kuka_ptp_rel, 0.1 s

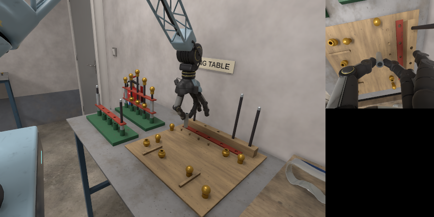R joints -34 42 -13 92 10 44 24, 737 313 147, 7 0 -100, 99 -10 7, 15, tips 0 -21 175, 30 97 175, 0 17 178, -30 95 176. Torso joints 576. Camera 219 -256 466, 52 78 -36, 84 -54 4

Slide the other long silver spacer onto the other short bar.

PTP_REL {A1 -1.82, A2 -1.74, A3 -0.38, A4 1.68, A5 -0.30, A6 0.08, A7 1.94}
GRIP(0.4)
